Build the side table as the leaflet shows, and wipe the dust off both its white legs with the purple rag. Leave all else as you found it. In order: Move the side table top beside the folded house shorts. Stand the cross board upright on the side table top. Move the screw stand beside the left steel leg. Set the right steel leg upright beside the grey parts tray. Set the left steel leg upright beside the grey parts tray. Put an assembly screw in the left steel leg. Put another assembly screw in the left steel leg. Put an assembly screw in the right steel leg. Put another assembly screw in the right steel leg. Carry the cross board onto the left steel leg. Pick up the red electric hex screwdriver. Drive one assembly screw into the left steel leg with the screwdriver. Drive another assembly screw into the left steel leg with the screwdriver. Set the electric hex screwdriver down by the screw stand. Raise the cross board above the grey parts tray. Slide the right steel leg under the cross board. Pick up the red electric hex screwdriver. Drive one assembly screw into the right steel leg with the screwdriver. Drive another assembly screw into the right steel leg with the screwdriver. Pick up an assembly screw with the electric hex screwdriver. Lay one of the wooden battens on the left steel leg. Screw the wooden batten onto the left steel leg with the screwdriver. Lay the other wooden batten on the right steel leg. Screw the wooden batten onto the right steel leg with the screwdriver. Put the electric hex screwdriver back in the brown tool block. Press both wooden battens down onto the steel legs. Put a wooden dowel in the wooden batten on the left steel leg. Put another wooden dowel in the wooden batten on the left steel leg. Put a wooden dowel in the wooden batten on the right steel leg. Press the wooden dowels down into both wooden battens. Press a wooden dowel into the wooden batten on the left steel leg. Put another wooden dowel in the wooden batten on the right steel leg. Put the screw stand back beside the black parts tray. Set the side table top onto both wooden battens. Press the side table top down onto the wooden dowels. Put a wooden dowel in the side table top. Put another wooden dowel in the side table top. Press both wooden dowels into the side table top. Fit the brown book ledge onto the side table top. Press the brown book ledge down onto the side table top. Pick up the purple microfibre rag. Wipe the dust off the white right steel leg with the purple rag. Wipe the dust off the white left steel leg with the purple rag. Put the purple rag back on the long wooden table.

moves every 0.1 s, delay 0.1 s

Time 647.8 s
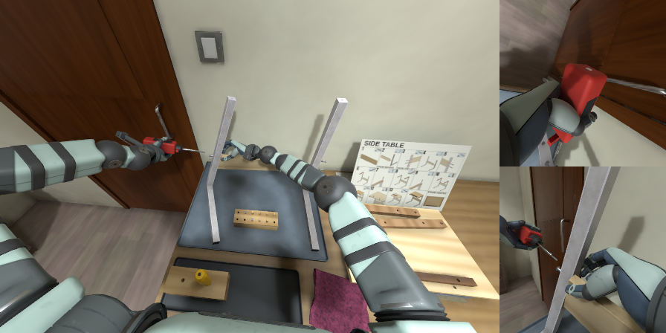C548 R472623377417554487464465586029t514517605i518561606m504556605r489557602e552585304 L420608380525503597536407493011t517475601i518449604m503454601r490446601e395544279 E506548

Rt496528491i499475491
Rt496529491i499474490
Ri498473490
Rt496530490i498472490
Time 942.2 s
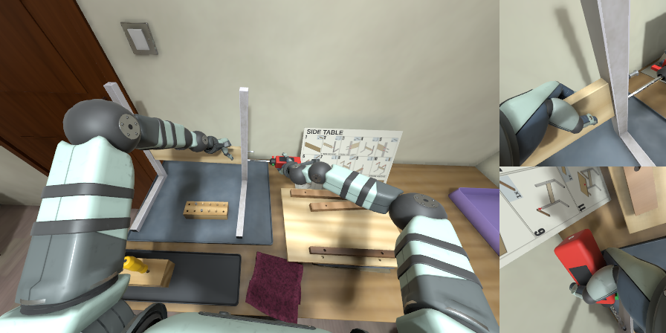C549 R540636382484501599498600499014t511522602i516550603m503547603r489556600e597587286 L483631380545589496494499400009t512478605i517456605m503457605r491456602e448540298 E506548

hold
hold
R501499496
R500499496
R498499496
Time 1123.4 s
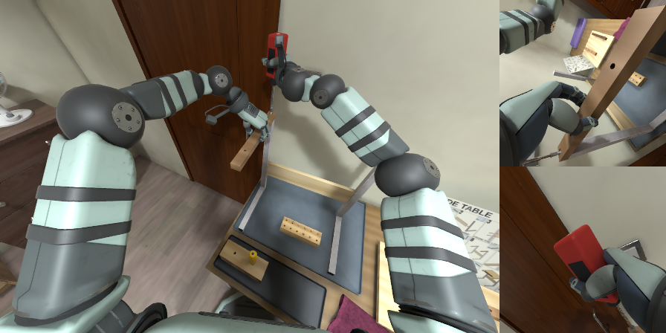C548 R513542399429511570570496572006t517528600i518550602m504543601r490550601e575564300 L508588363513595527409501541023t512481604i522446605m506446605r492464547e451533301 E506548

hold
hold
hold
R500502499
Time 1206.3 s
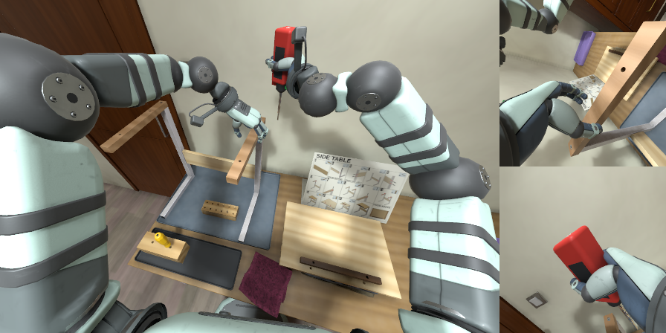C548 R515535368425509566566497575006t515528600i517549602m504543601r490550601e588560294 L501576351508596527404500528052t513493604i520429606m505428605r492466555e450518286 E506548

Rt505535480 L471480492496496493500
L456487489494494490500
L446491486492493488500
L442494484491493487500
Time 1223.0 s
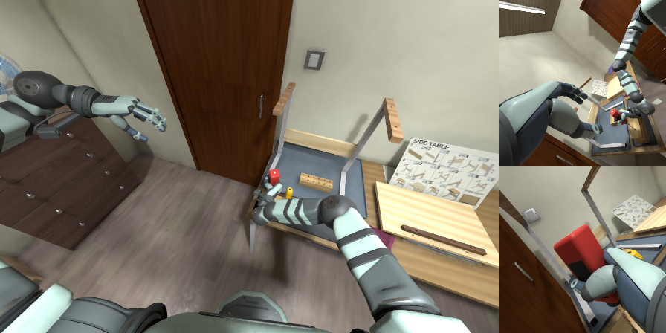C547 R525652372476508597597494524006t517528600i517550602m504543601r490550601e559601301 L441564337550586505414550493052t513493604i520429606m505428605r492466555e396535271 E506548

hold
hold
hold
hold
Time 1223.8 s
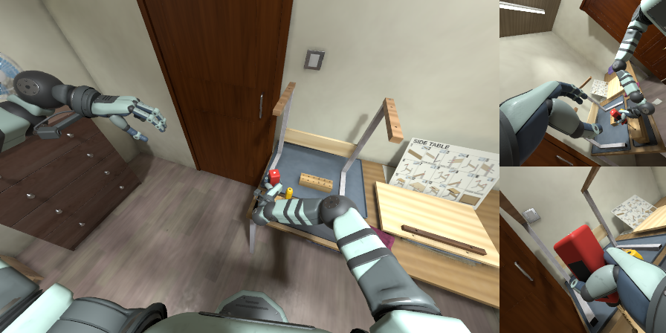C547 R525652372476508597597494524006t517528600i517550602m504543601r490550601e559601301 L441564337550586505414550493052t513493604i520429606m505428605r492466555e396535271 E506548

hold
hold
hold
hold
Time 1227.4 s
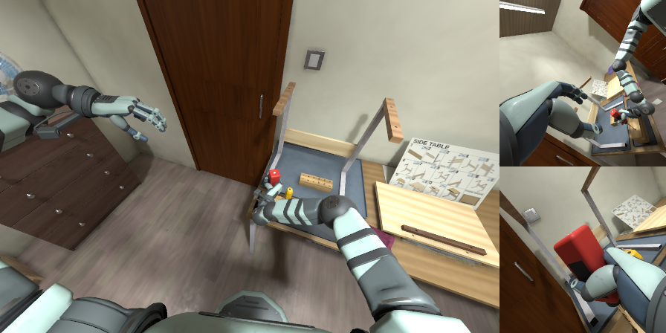C547 R525652372476508597597494524006t517528600i517550602m504543601r490550601e559601301 L441564337550586505414550493052t513493604i520429606m505428605r492466555e396535271 E506548

hold
hold
hold
hold
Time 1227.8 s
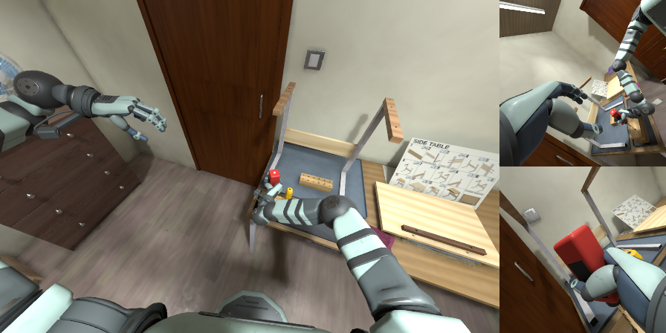C547 R525652372476508597597494524006t517528600i517550602m504543601r490550601e559601301 L441564337550586505414550493052t513493604i520429606m505428605r492466555e396535271 E506548

hold
hold
hold
hold
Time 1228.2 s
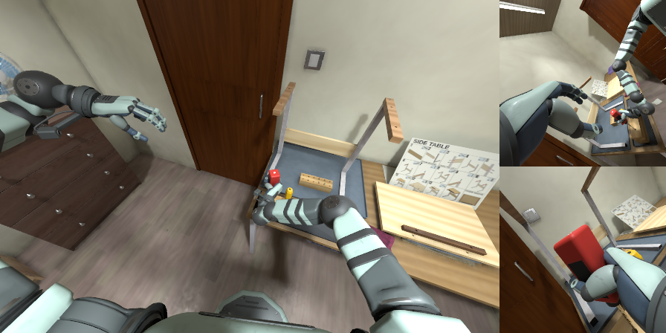C547 R525652372476508597597494524006t517528600i517550602m504543601r490550601e559601301 L441564337550586505414550493052t513493604i520429606m505428605r492466555e396535271 E506548

hold
hold
hold
R501507498
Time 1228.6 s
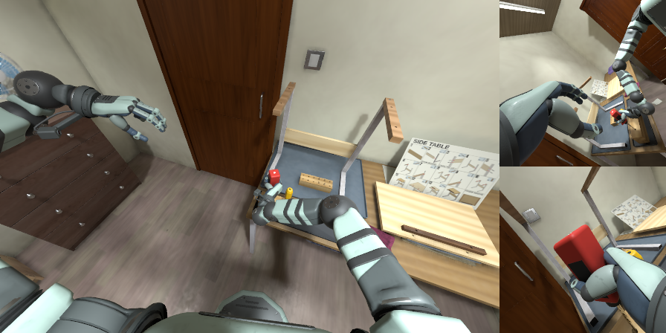C547 R525652372476508597597494524006t517528600i517550602m504543601r490550601e559601301 L441564337550586505414550493052t513493604i520429606m505428605r492466555e396535271 E506548

R501505498
R500502497
R500498497
R499498497
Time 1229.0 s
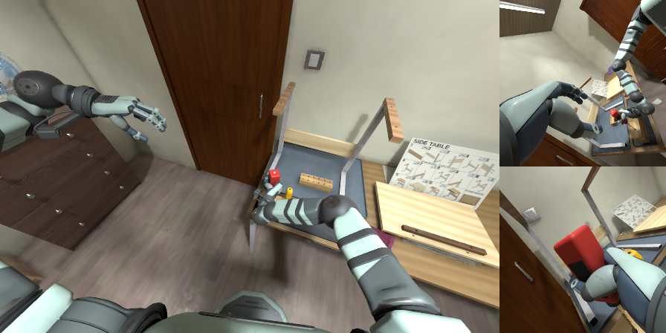C548 R525652372476508597597495525006t517528600i517550602m504543601r490550601e560600301 L441564337550586504414550493052t513493604i520429606m505428605r492466555e396535270 E506548

R499499498
R499502498
R500505497
R500506498
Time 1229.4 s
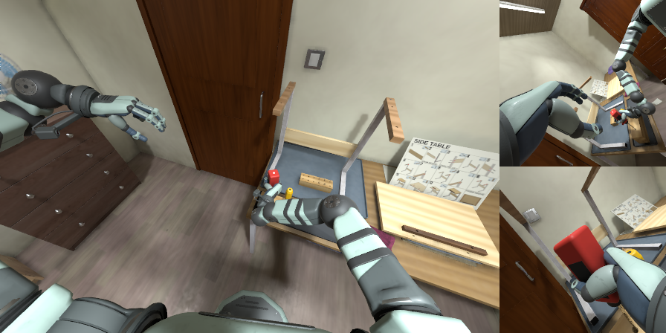C548 R524652371476507597597495525006t516528600i516550602m504542601r490550601e559601301 L441564336550586505414550493052t513493604i520429606m505428605r492466555e395534270 E506548

hold
hold
hold
R501506498
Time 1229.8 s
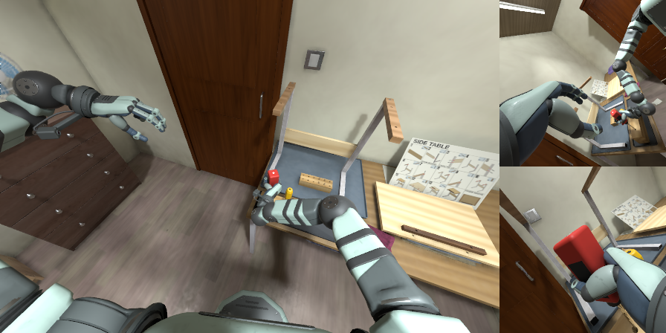C547 R524652372476507597597494525006t516528600i516550602m504542601r490550601e558601301 L441564337550586504414550493052t513493604i520429606m505428605r492466555e396535271 E506548

hold
hold
hold
hold
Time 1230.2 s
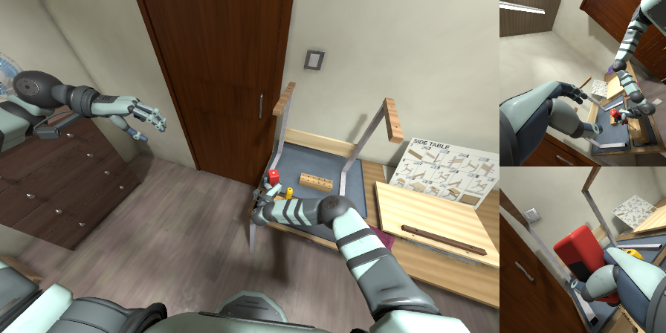C547 R524652372476508597597494525006t516528600i517550602m504542601r490550601e559601301 L441564337550586505414550493052t513493604i520429606m505428605r492466555e396535271 E506548

hold
Rt504534481
hold
hold
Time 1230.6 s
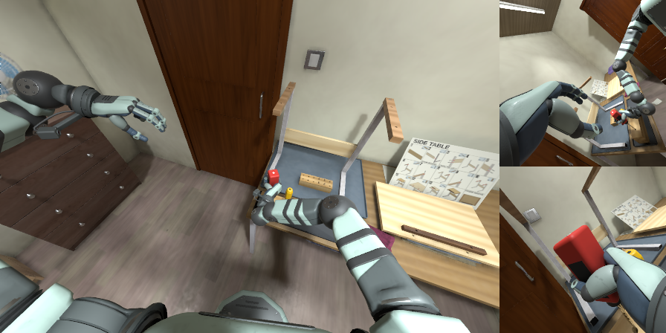C547 R524652372476508597597494525006t517528600i517550602m504542601r490550601e559601301 L441564337550586505414550493052t513493604i520429606m505428605r492466555e396535271 E506548

hold
hold
hold
hold
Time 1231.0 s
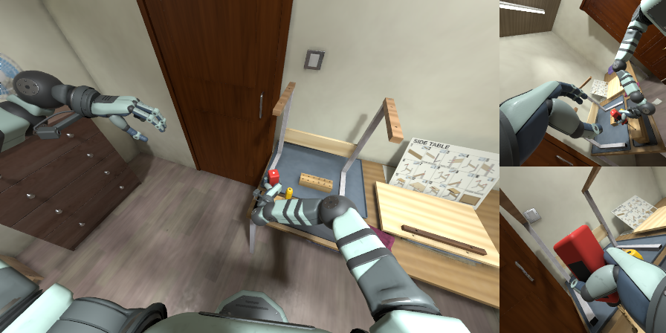C547 R524652372476508597597494525006t517528600i517550602m504542601r490550601e559601301 L441564337550586505414550493052t513493604i520429606m505428605r492466555e396535271 E506548

hold
hold
hold
hold
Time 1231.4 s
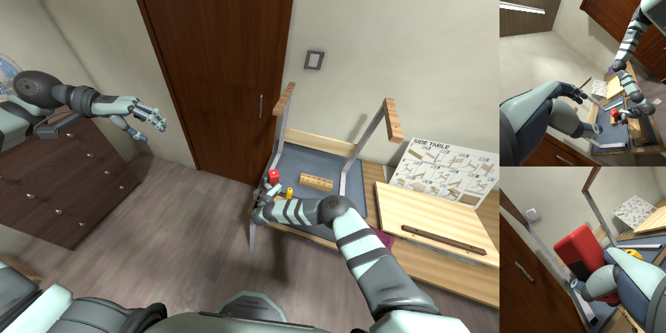C547 R524652372476508597597494525006t517528600i517550602m504542601r490550601e559601301 L441564337550586505414550493052t513493604i520429606m505428605r492466555e396535271 E506548

hold
hold
hold
hold
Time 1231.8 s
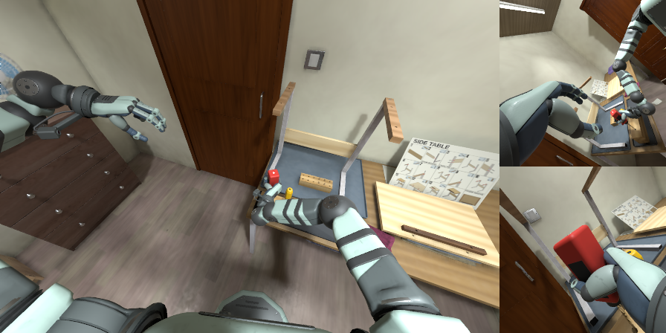C547 R524652372476508597597494525006t517528600i517550602m504542601r490550601e559601301 L441564337550586505414550493052t513493604i520429606m505428605r492466555e396535271 E506548

hold
hold
hold
hold
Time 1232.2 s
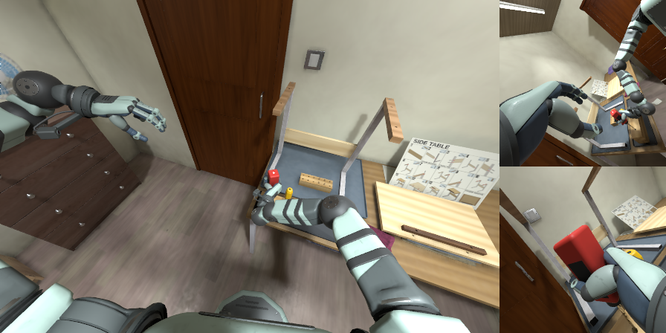C547 R524652372476508597597494525006t517528600i517550602m504542601r490550601e559601301 L441564337550586505414550493052t513493604i520429606m505428605r492466555e396535271 E506548

hold
hold
hold
hold
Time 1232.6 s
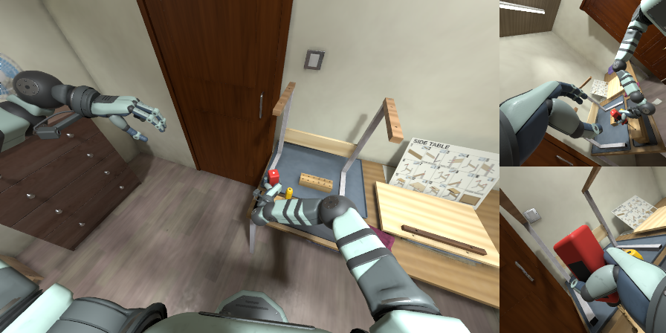C547 R524652372476508597597494525006t517528600i517550602m504542601r490550601e559601301 L441564337550586505414550493052t513493604i520429606m505428605r492466555e396535271 E506548

hold
hold
hold
hold
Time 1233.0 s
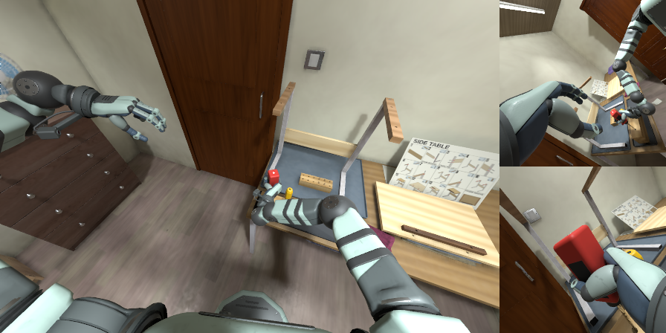C547 R524652372476508597597494525006t517528600i517550602m504542601r490550601e559601301 L441564337550586505414550493052t513493604i520429606m505428605r492466555e396535271 E506548

hold
hold
hold
R500502498
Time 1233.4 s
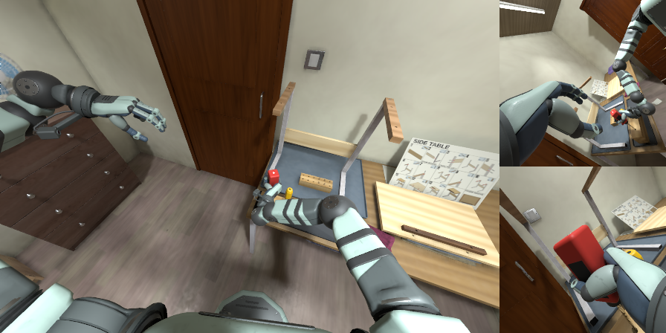C547 R524652372476508597597494525006t517528600i517550602m504542601r490550601e559601301 L441564337550586505414550493052t513493604i520429606m505428605r492466555e396535271 E506548

R500499497
R500495498
R500493498
R501493498
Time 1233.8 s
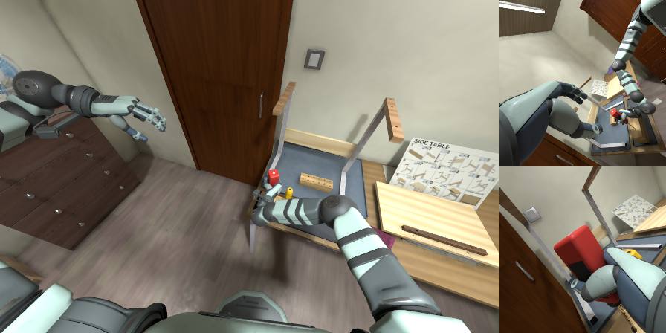C548 R524651371475508597597495525006t517528600i516550602m504542601r490550601e559600300 L441564336550587504414550493052t513493604i520429606m505428605r492466555e395534269 E506548

hold
hold
R501498499
hold
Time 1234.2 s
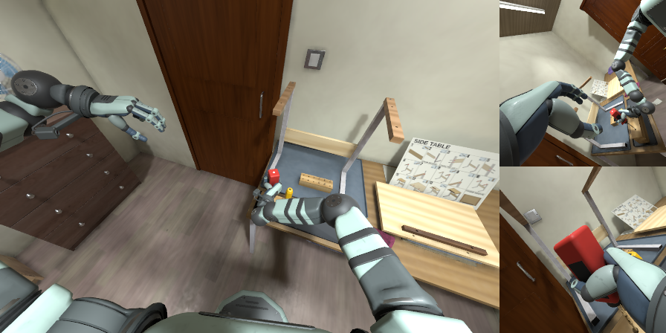C548 R524650371475507597597495525006t517528600i516550602m504542601r490550601e560599301 L441564336550586504414550493052t513493604i520429606m505428605r492466555e395534270 E506548

hold
hold
hold
R501502499
R500505500
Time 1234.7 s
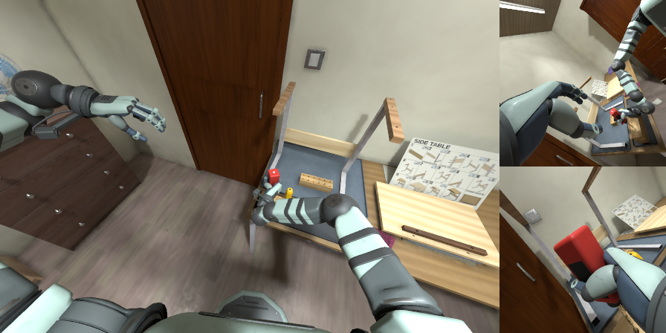C548 R524650371475507597597495525006t517528600i516550602m504542601r490550601e560599301 L441564336550586504414550493052t513493604i520429606m505428605r492466555e395534269 E506548

R500506499500500500500
R501506499
hold
R501500498
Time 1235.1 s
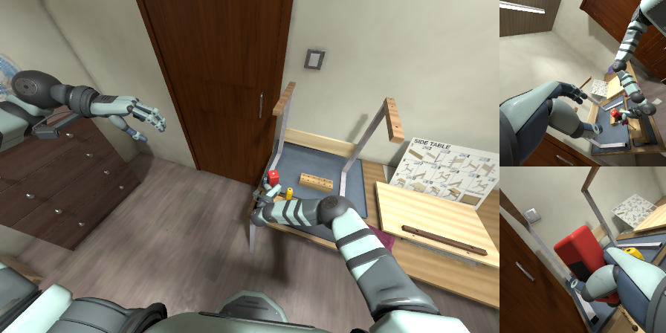C548 R524653371475507597597495525006t517528600i516550602m504542601r490550601e558601300 L441564336550586504414550493052t513493604i520429606m505428605r492466555e395534269 E506548

R501499498
hold
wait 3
R501500499
R501501499
